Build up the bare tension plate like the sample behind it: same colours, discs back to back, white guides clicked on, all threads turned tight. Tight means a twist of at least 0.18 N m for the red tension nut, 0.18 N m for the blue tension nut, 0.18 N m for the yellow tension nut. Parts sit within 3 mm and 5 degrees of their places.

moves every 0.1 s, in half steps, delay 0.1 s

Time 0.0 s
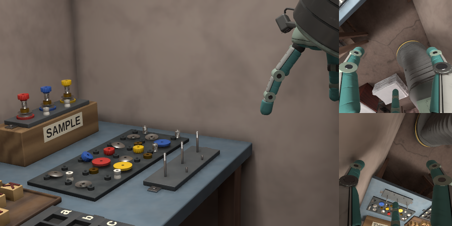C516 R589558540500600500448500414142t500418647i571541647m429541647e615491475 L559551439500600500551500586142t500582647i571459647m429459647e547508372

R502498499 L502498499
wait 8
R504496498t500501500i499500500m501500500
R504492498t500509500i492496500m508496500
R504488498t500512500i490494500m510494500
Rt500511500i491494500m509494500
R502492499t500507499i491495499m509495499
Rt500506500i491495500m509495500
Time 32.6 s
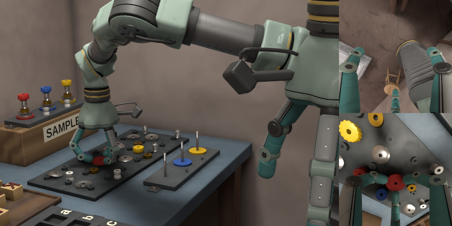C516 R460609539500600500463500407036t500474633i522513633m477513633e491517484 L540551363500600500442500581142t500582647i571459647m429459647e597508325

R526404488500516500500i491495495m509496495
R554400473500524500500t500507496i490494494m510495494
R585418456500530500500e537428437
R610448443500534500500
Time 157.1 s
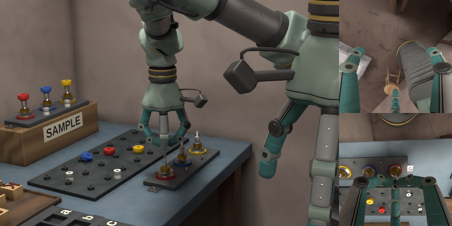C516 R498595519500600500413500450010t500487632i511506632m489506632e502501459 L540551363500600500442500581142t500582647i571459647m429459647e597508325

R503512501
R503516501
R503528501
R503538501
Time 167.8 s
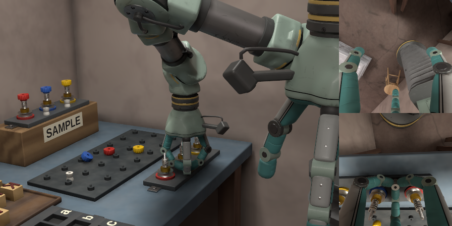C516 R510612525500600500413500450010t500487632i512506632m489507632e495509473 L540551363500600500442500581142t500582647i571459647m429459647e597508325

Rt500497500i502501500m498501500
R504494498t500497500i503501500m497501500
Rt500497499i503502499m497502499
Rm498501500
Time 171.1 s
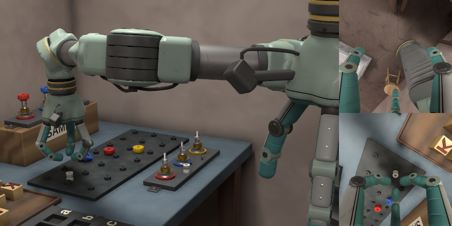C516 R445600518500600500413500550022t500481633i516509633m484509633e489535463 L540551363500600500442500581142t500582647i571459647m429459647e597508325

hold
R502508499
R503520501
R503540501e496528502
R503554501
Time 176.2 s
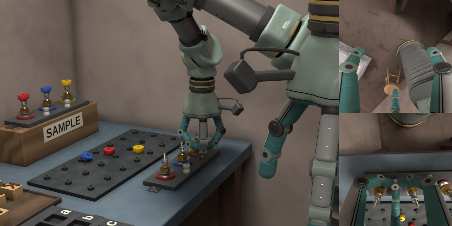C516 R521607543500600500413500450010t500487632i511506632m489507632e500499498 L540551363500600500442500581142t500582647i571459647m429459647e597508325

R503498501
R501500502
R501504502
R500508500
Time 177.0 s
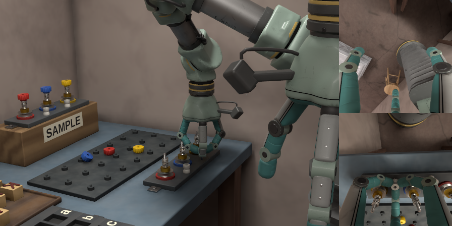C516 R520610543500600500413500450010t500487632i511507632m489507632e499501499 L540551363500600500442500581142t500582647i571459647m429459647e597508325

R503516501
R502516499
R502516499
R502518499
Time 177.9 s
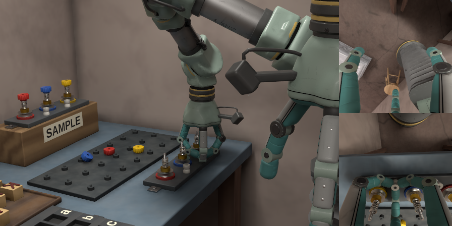C516 R520612543499600501413500450011t500487631i511507631m489507631e498503500 L540551363500600500442500581142t500582647i571459647m429459647e597508325

R502492499
hold
hold
hold
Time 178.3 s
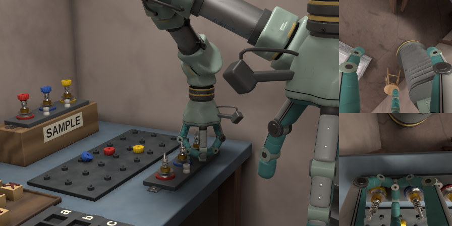C516 R520612543500600500413500450010t500487631i511507632m489507632e499503500 L540551363500600500442500581142t500582647i571459647m429459647e597508325

hold
Rt500508494i488493491m512493491
Rt500500499i499500500m501500500
Rt500498500i501501500m499501500
R503494501t500497500i502502500m497502500
Rt500497499i503502499m497502499
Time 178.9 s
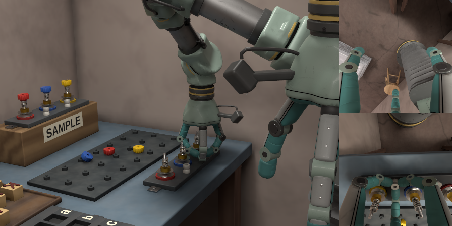C516 R520611543500600500413500450014t500485632i512507633m488507633e499503499 L540551363500600500442500581142t500582647i571459647m429459647e597508325

Rt500493500i507504500m493504500
Rt500492500i508504500m492504500
Rt500494501m494503501
hold
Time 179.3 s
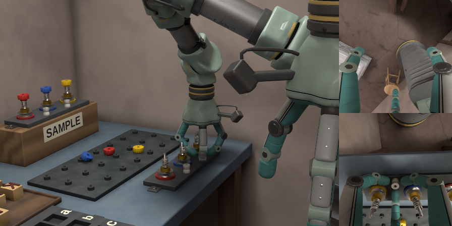C516 R520611543500600500413500450031t500476632i520512632m480512632e499503499 L540551363500600500442500581142t500582647i571459647m429459647e597508325

hold
Ri501500500
hold
R502490499
R502476499e509482488
R502450499500498500500
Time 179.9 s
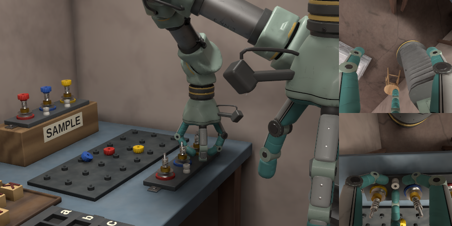C516 R520611544500600500413500450033t500475632i521512632m479512633e499503499 L540551363500600500442500581142t500582647i571459647m429459647e597508325

R504422500500494500500
R486410508500486500500
R452418521500476500500
R417440536500466500500
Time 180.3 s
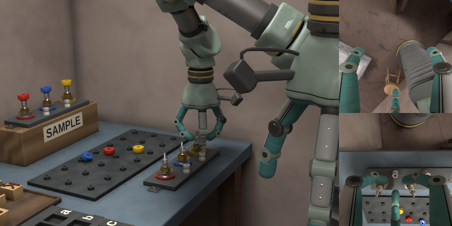C516 R518598544499600500417500445033t500475632i521512632m479512633e503494493 L540551363500600500442500581142t500582647i571459647m429459647e597508325

R392466545500460500500
R379482549500458500500e487520509
R374490552500456500500e484530525
R375498551500458500500e482536535
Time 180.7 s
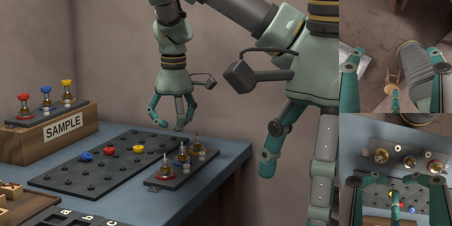C516 R502594551500600500429500430033t500475632i521512632m479512633e502495493 L540551363500600500442500581142t500582647i571459647m429459647e597508325

R382506550501460502500
R405520540501466502500
R439532526501474502500
R470534512
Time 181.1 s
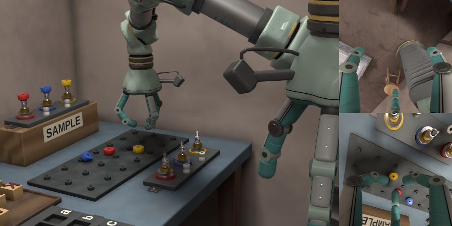C516 R484596559500600500446500416033t500475632i521512632m479512633e500501499 L540551363500600500442500581142t500582647i571459647m429459647e597508325

R491526505501492502500
R500514500
hold
hold
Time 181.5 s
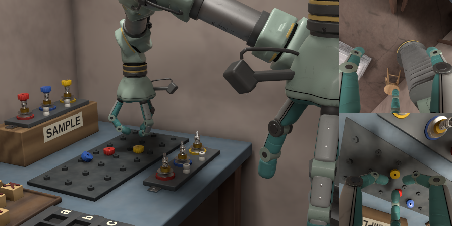C516 R481601560500600500450500413033t500475632i521512632m479512633e498505502 L540551363500600500442500581142t500582647i571459647m429459647e597508325

hold
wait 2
R503508501
R503520501
R503540501
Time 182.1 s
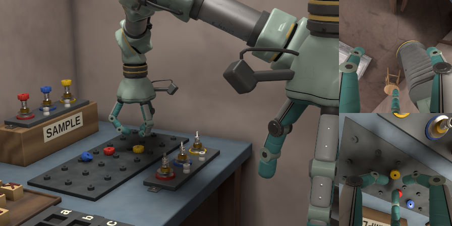C516 R481602560500600500450500413033t500475632i521512632m479512633e498506502 L540551363500600500442500581142t500582647i571459647m429459647e597508325

R503554501
R503554501
R504544500
R504526500
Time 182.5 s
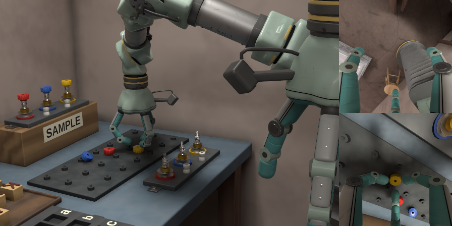C516 R481609560500600500450500414033t500475632i521512632m479512633e496510504 L540551363500600500442500581142t500582647i571459647m429459647e597508325

R504512498
hold
hold
hold
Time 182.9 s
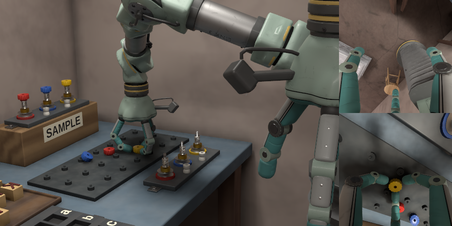C516 R482613560500600500450500413033t500475632i521512632m479512633e495512505 L540551363500600500442500581142t500582647i571459647m429459647e597508325

Rt500505500i497498500m504498500
Ri496498500
Rt500505500i496498500m504497500
Rt500503500i496498500m504497500
Rt500498500i500500501m501499499
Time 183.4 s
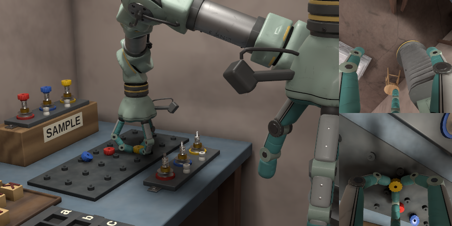C516 R482613560500600500450500413026t500480633i518510632m482511633e495512505 L540551363500600500442500581142t500582647i571459647m429459647e597508325

Rt500504496i492496495m508495494
Rt500511492i484491488m516491487
Rt500516490i480488483m520488483
R503494501t500514491i481489485m519489485
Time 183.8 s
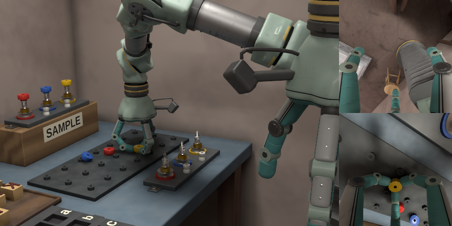C516 R481613560500600500450500413021t500481631i516509631m484509631e495512505 L540551363500600500442500581142t500582647i571459647m429459647e597508325

R503484501t500514492m519490487
R503468501
R504442498500506500500m518489487e509470486
R511418499500514500500t500510494i485493491m514491491
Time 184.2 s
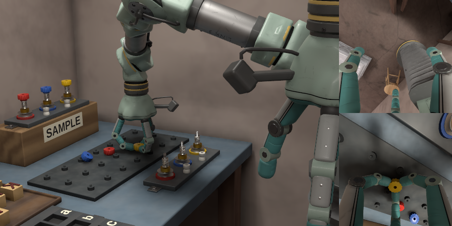C516 R481610560500600500450500414021t500481631i516508631m485509631e496510504 L540551363500600500442500581142t500582647i571459647m429459647e597508325

R529400496500526500500t500509495i487493492m512492492
R556396495500536500500
R591420492500542500500m513492491
R619450488500544500500t500510493i486492490m514492490
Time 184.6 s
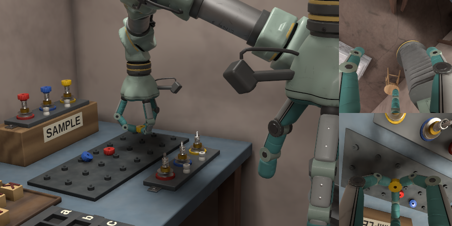C516 R486596559500600501438500421021t500481632i516509631m484509632e500501499 L540551363500600500442500581142t500582647i571459647m429459647e597508325

R637478488500546500500t500511493i485492489m515491489
R641490488500544500500e522468504
R628502488500540500500t500509494i487493491m513492491
R608512489500534500500t500510494i486492490m514491490
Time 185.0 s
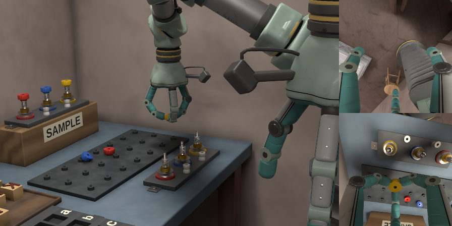C516 R507592558499600501421500439021t500481631i516509631m484509631e503495499 L540551363500600500442500581142t500582647i571459647m429459647e597508325

R573520492499524498500t500509494i487493491m513492491
R541524496
R517522498
R506514499
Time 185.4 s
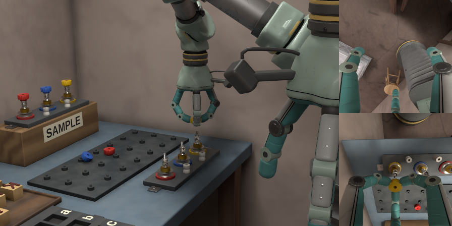C516 R518595557499600500414500450021t500481631i516509631m484509632e504495501 L540551363500600500442500581142t500582647i571459647m429459647e597508325

R504506498
hold
hold
hold
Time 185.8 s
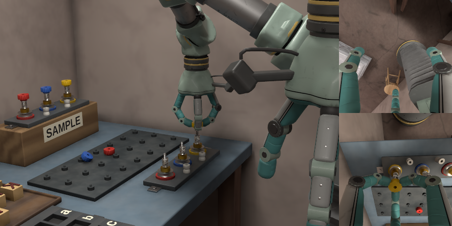C516 R518597556500600500413500450021t500481631i516509631m484509632e503496502 L540551363500600500442500581142t500582647i571459647m429459647e597508325

R503498501
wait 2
R503498501
R503500501
R503504501
R503508501
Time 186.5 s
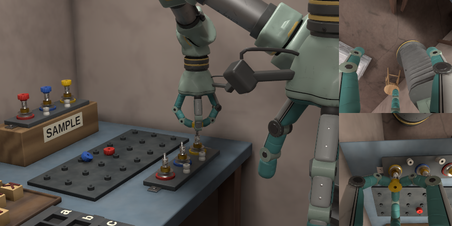C516 R518597556500600500413500450021t500481631i516509631m484509632e503497502 L540551363500600500442500581142t500582647i571459647m429459647e597508325

R502512499
R502512499501492502500
R502508499500454500500e516484517
R502504499498410501500
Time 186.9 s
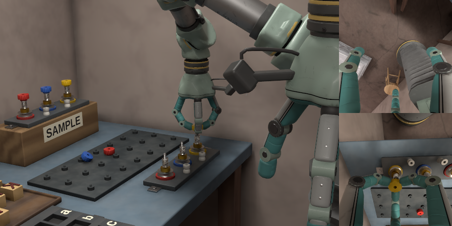C516 R518599557500600500415500448021t500481631i516509631m484509632e503497504 L540551363500600500442500581142t500582647i571459647m429459647e597508325

R502500499500376500500
R504498498500360500500t500510494i486492490m513491490
R504498498501354502500t500512493i484491488m515490488e566446546
R502498499500352500500t500513492i483490487m517489487
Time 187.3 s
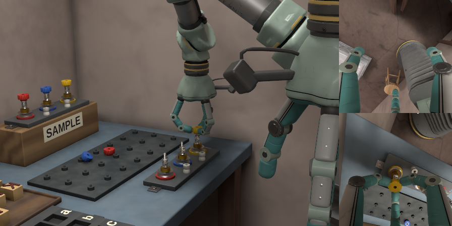C516 R519600556500600500463500407021t500481631i516509631m484509631e512489511 L540551363500600500442500581142t500582647i571459647m429459647e597508325

R502498499500352500500t500514491i482489486m518489486e561460546
R503498501500352500500e536478528
R503498501500352500500e519490515
R503498501500352500500e505500504
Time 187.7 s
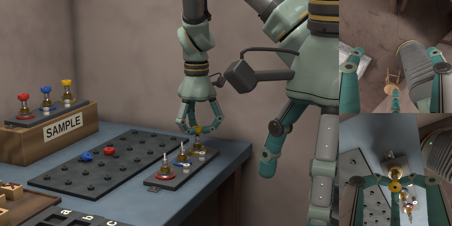C516 R519600556500600500543500410021t500481631i516508631m484508631e520484517 L540551363500600500442500581142t500582647i571459647m429459647e597508325

R502498499498352501500e502500504
R502498499498350501500e497502499
R502498499498350501500e498500501
R502498499501350502500e497502499
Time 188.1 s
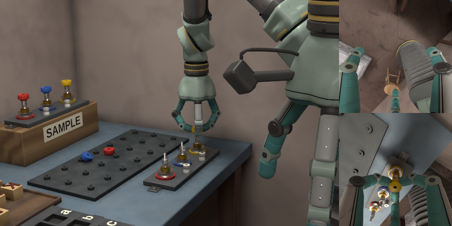C516 R519600556500600499595499469021t500481631i516508631m485508631e520483517 L540551363500600500442500581142t500582647i571459647m429459647e597508325

R502498499501350502500e501500502
R502500499500358500500e512496509
R502500499500396500500
R502500499500448500500
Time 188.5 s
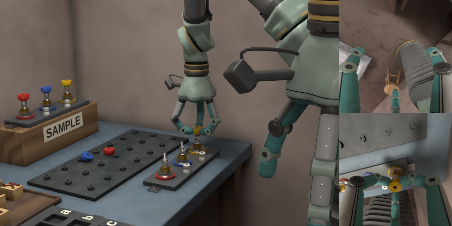C516 R519600557500600500592500539021t500481631i516508631m485509631e521483518 L540551363500600500442500581142t500582647i571459647m429459647e597508325

R504498498500518500500e481510485
R503498496500576500500
R503500496500616500500
R503500496500634500500
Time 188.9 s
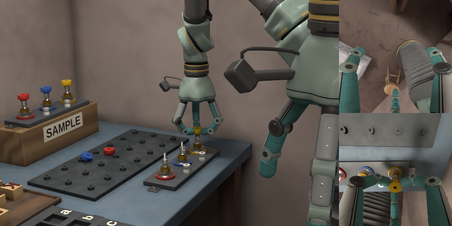C516 R519601557501600500589500546021t500481631i516509631m484508631e520484517 L540551363500600500442500581142t500582647i571459647m429459647e597508325

R501500497500642500500
R502498499500644500500
R502498499501646502500
R502498499501646502500
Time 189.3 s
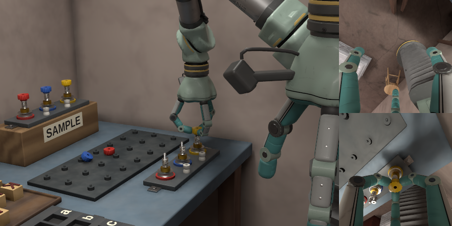C516 R519601556501600499597499475021t500481631i517508631m485509631e510490510 L540551363500600500442500581142t500582647i571459647m429459647e597508325

R502498499500644500500
R502500499500642500500
R502500499500642500500
R502498499500642500500
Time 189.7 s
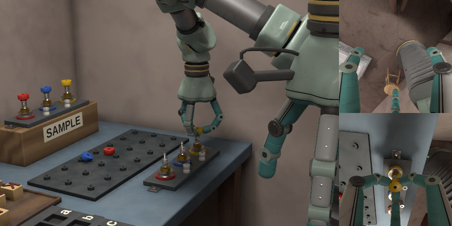C516 R518601556500600499541500409021t500481631i517508631m485509631e500503502 L540551363500600500442500581142t500582647i571459647m429459647e597508325

R503498501500642500500
R503500501500642500500
R503500501500642500500
R503498501500642500500e472564477
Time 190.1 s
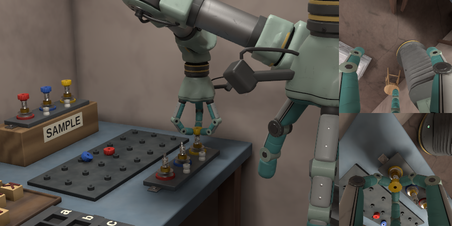C516 R518601556499600500465500406021t500481631i516508631m485509631e493514498 L540551363500600500442500581142t500582647i571459647m429459647e597508325

R503498501500642500500
R503498501500642500500
R504500500500642500500m517487486
R504500500500642500500e483562484
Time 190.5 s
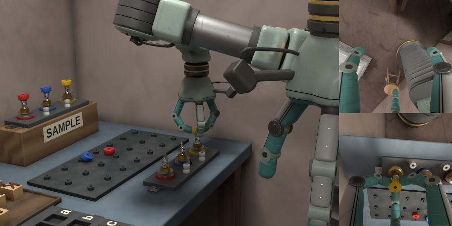C516 R518601557500600500414500450021t500481631i516508631m485509631e491521496 L540551363500600500442500581142t500582647i571459647m429459647e597508325

R504498500500642500500
R504498500500642500500e489558492
R504498500500642500500
R504500500500642500500
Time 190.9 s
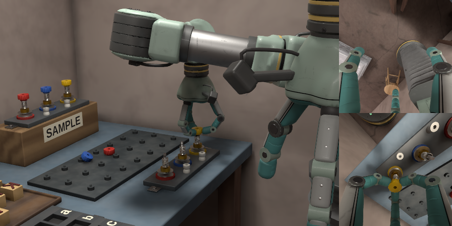C516 R518601557500600501406500534021t500481631i516508631m484508631e488534495 L540551363500600500442500581142t500582647i571459647m429459647e597508325

R504500498500642500500
R504498498500642500500e494562494
R504498498500642500500
R504498498501642502500
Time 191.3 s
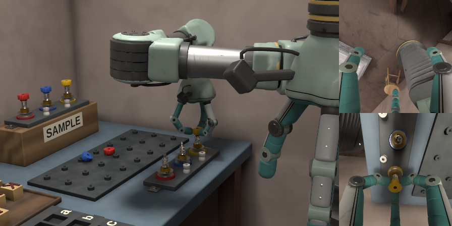C516 R518601557501600500449500586021t500481631i516508631m484508631e487542495 L540551363500600500442500581142t500582647i571459647m429459647e597508325

R504498498501642502500
R504500498500636500500
R504500498500600500500
R504498498500558500500
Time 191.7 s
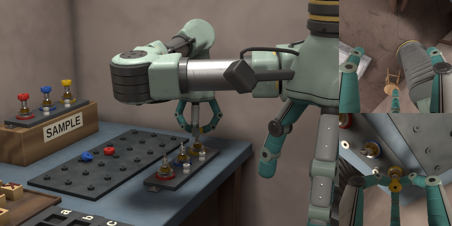C516 R519601557501600500532500595021t500481631i516508631m484508631e487553496 L540551363500600500442500581142t500582647i571459647m429459647e597508325

hold
hold
hold
hold
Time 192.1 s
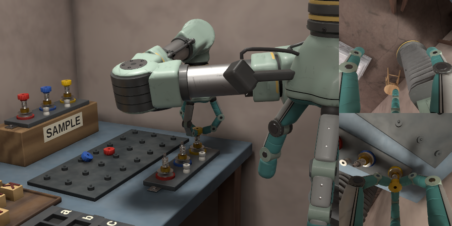C516 R519601557501600500547500588021t500481631i516508631m484508631e487555496 L540551363500600500442500581142t500582647i571459647m429459647e597508325

R504498498500494500500t500511494i486492490m513491490
R504498498500484500500t500504498i494497497m505496497
R503498496500448500500t500499500i500500501m500500501
R501498497500408500500t500498500i501500500m499501500
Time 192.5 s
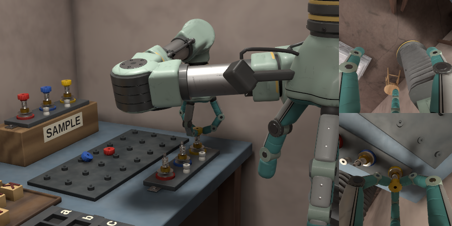C516 R519601557501600500543500590022t500480631i517509631m484508632e487554496 L540551363500600500442500581142t500582647i571459647m429459647e597508325

R504498498500376500500t500497500i502500500m498501500e495442487
R502498499500362500500i502500499m498501499
R502496499500356500500
R502494499500354500500
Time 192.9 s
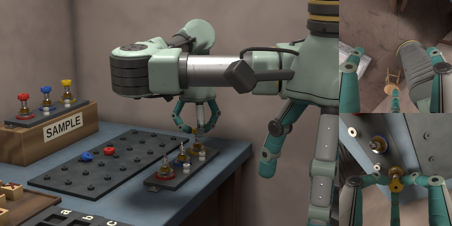C516 R519601556501600500471500596028t500477631i520510631m481510631e487544495 L540551363500600500442500581142t500582647i571459647m429459647e597508325

R502494499500354500500
R502494499500356500500
R500496500500356500500e510428497
R502496499500356500500
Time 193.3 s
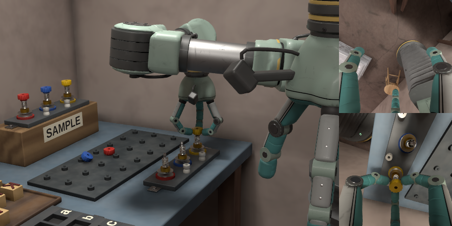C516 R519601556500600501417500555029t500477631i520510631m481510631e487536494 L540551363500600500442500581142t500582647i571459647m429459647e597508325

R502496499500354500500
R502496499500354500500
R502496499500356500500
R502496499500356500500
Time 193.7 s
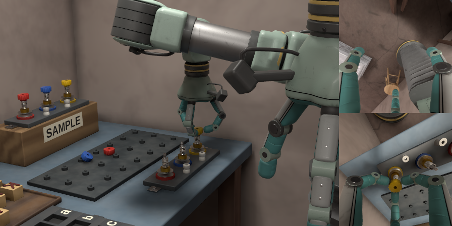C516 R519600556500600500402500479029t500477631i520510631m480510631e490524495 L540551363500600500442500581142t500582647i571459647m429459647e597508325

R503496501500356500500
R503496501500356500500e529430516
R503498501500356500500i500501500m499501500
R503498501500356500500t500499501i501501501m499501501
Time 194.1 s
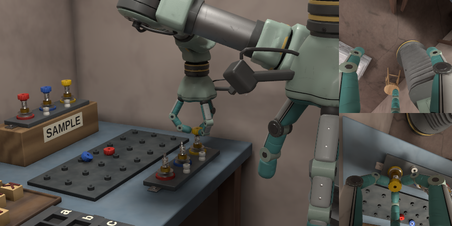C516 R518600556500600500447500415029t500477631i520510631m481510631e493514498 L540551363500600500442500581142t500582647i571459647m429459647e597508325

R502498499500356500500i501502501
R502496499500356500500t500499501m499501501
R502496499500356500500i501501501
R502496499500356500500
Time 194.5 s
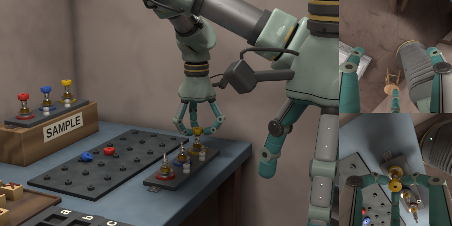C516 R518600556500600500532500405032t500476632i521512632m479511632e501501503 L540551363500600500442500581142t500582647i571459647m429459647e597508325

R503496501498356501500
R503496501498356501500e560438543
R504498500500356500500
R502498499501362502500
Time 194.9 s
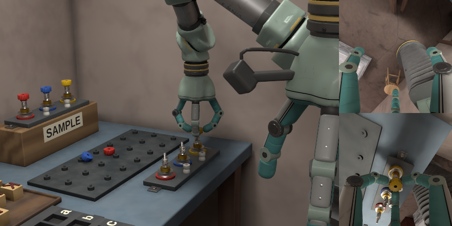C516 R519600556501600499585499448032t500476632i521512632m479512632e507493508 L540551363500600500442500581142t500582647i571459647m429459647e597508325

R502498499501400502500
R502496499501442502500
hold
hold
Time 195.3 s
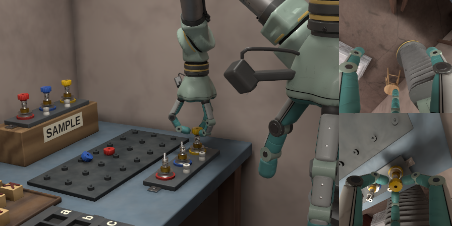C516 R518600556500600500600500498032t500476632i521512632m479512632e516486514 L540551363500600500442500581142t500582647i571459647m429459647e597508325

hold
hold
R503498501500504500500t500504500i497498500m504498500
R503498501500514500500t500505500i496498500
R503498501500550500500t500505500i496498500m504498500
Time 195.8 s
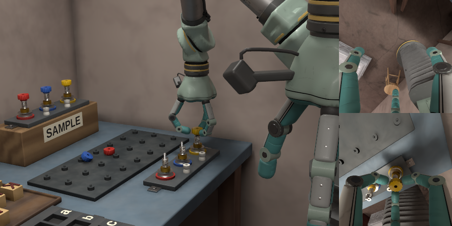C516 R519600556500600500600500499029t500478632i520511632m481511632e516486514 L540551363500600500442500581142t500582647i571459647m429459647e597508325

R502498499500590500500t500499500i499500500m504498500
R502498499500620500500t500502498i495498497m504497497
R502498499500634500500t500508494i487493491m512493491
R503496501500640500500t500511493i485491489m513491489
